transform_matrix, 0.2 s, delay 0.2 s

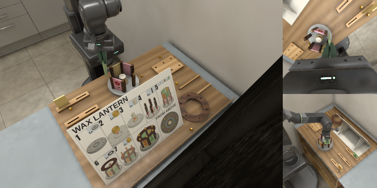R 417 -135 222, 1 -1 -100, -58 -82 0, 4. Base. Camera 944 -339 760, -44 35 -83, 61 79 1
matrix: 0.816 -0.578 0.005 0.417 -0.578 -0.816 -0.010 -0.135 0.010 0.005 -1.000 0.222; gripper: 0.004
base: 0.000 0.000 0.000

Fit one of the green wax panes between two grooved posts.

matrix: 0.868 -0.497 -0.001 0.411 -0.497 -0.868 -0.004 -0.110 0.001 0.004 -1.000 0.217; gripper: 0.000
